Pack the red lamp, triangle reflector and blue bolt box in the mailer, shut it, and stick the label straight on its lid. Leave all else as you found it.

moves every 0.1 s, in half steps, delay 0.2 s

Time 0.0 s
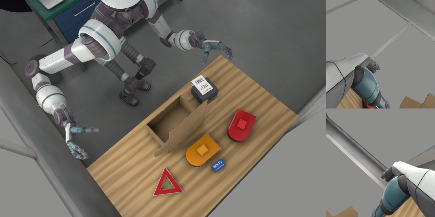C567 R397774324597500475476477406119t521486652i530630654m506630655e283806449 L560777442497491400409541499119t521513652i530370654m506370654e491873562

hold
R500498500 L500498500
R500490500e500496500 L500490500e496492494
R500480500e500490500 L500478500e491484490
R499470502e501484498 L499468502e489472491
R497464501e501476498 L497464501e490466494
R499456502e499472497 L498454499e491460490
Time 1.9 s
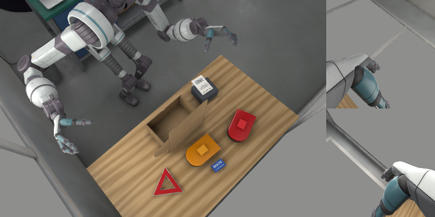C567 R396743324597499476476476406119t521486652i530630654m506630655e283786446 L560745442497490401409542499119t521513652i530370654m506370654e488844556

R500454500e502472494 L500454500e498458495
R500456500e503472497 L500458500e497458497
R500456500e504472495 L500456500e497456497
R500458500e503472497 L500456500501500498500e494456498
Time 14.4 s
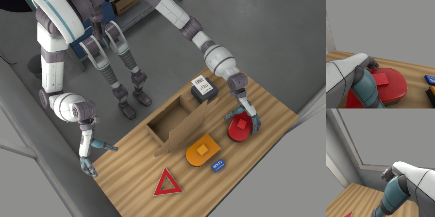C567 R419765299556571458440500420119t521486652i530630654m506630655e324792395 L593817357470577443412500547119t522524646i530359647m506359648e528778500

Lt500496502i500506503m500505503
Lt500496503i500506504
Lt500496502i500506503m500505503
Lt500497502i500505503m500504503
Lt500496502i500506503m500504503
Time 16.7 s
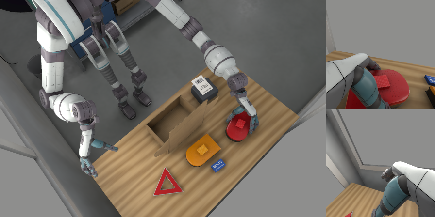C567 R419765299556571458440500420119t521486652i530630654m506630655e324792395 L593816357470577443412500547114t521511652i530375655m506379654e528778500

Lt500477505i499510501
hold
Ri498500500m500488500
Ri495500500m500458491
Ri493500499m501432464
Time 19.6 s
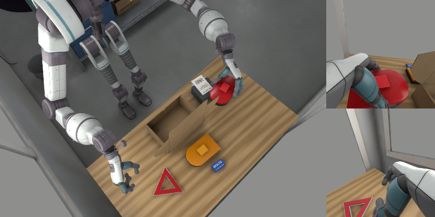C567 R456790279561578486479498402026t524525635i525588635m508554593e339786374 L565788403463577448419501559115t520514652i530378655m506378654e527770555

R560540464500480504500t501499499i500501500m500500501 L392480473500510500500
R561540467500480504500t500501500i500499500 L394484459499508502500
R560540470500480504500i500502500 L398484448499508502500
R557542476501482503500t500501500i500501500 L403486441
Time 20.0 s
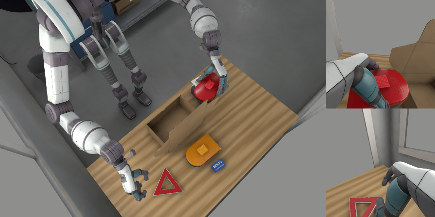C567 R469798272560580495493499400025t524526633i525588635m508554592e348783367 L544784401460577450423501564115t520514652i530378655m506378654e524774553

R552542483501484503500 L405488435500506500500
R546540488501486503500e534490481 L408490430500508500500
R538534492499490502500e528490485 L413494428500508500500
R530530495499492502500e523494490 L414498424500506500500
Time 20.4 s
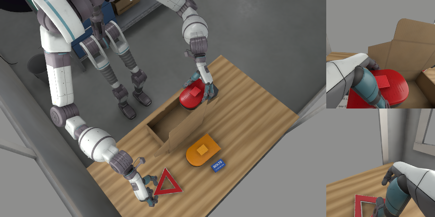C567 R480807269558581503506500400025t524527633i525590635m508554593e357780363 L524781388457577452426500567115t520514652i530378655m506378654e520783537

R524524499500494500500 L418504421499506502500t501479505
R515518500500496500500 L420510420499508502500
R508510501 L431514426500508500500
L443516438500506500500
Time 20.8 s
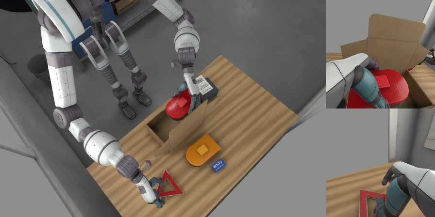C567 R486812268557582507512500401025t524527633i525590635m508554593e361780361 L507782372455577455429500570115t521514652i530378655m506378654e515790519

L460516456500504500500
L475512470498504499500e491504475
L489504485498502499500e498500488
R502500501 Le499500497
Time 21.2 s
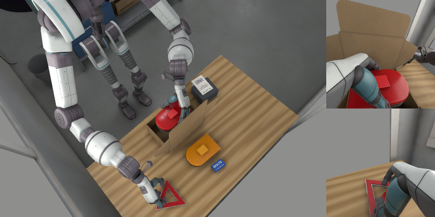C567 R486813268557582507512500401025t524527633i525590635m508554593e361780361 L496785360453577457432499573115t521514652i530378655m506379654e511792508

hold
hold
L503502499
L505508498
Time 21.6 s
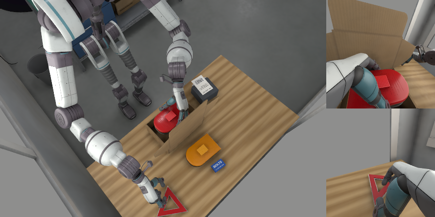C567 R487813268557582507512500401025t524527633i525590635m508554593e361780361 L496786359453577457433500574115t521514652i530378655m506379654e511792507

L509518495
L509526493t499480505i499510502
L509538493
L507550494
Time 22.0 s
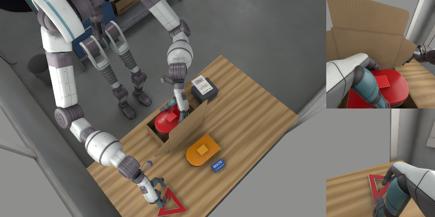C567 R487813268557582507512500401025t524527633i525590635m508554593e361780361 L497789358452577457433500574115t521514652i530378655m506379654e510793508

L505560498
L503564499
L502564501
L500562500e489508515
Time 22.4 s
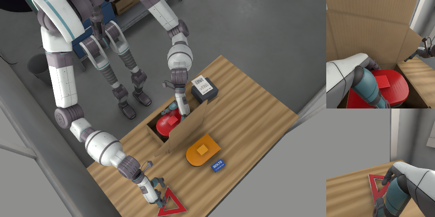C567 R487813268557582507512500401025t524527633i525590635m508554593e361780361 L498801357452577457433500574115t521514652i530379655m506379655e507795511

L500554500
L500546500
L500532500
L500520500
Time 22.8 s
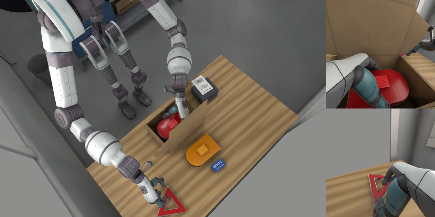C567 R487813268557582507512500401025t524527633i525590635m508554593e361780361 L498811357452577457433500574115t521514652i530379655m506379655e506796513

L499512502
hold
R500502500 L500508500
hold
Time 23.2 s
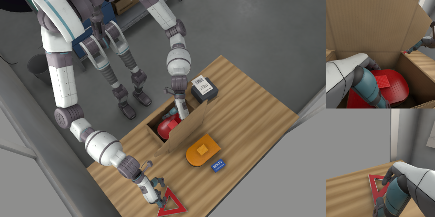C567 R487813268557582507512500401025t524527633i525590635m508554593e361780361 L498815357452576457433500574115t523514652i530379655m506379655e504796513

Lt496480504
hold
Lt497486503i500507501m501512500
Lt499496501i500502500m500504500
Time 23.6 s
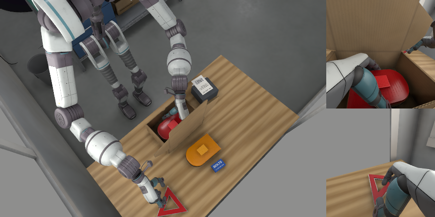C567 R487813268557582507512500401025t524527633i525590635m508554593e361780361 L498815357452577457433499574113t523513652i530379655m506379655e505796513

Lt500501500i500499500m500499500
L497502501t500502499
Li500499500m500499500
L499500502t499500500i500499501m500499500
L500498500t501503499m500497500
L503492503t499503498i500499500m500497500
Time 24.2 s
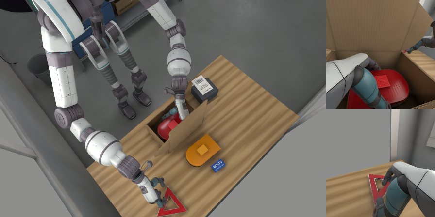C567 R487813268557582507512500401025t524527633i525590635m508554593e361780361 L498815357452577457433499574118t525515651i530376655m505377655e504797513

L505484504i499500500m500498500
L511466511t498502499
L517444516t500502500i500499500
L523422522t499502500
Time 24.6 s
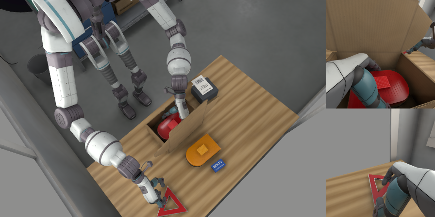C567 R487813268557582507512500401025t524527633i525590635m508554593e361780361 L499813358453577457432500574119t524517650i530375655m505375655e505796514

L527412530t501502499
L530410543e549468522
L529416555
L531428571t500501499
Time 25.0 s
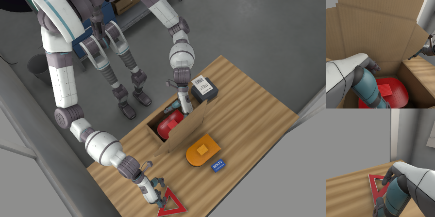C567 R487813268557582507512500401025t524527633i525590635m508554593e361780361 L504797363453577456432500573119t523518650i530374655m505375655e513791517

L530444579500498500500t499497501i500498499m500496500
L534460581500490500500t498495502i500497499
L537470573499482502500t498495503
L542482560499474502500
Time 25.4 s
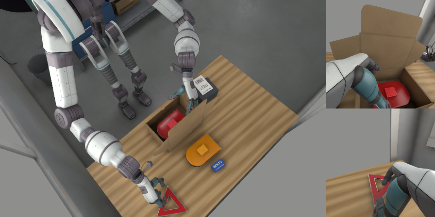C567 R487813268557582507512500401025t524527633i525590635m508554593e361780361 L510783378454577455431501572119t523518650i530375655m505373655e519786530

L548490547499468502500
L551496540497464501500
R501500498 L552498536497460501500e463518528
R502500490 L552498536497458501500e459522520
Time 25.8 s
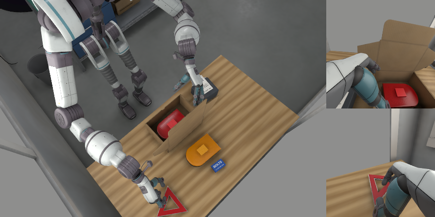C567 R487813268557582507512500401025t524527633i525590635m508554593e361780361 L519779389463576447419501558119t521514652i530372654m505371655e514787540

R505498478500498500500 L552496536497458501500e459524511
R510502459 L552500536497458501500e457528506
R515498441500498500500 L551498534498458499500e458526498
R519500426500496500500 L554498533498458499500
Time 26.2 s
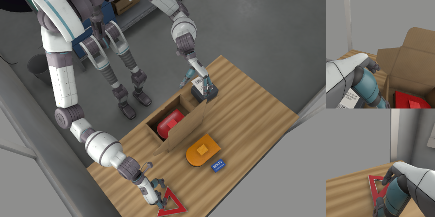C567 R487813265557582507513500401025t524527633i525590635m508554593e364778359 L530778397478574436406501533119t521514652i530372654m505371655e506791543

R522502420 L554498533498458499500
R520512430500498500500 L553500535497458501500
R519518447 L551498534497458501500
R515528467 L551498534498458499500e470522473
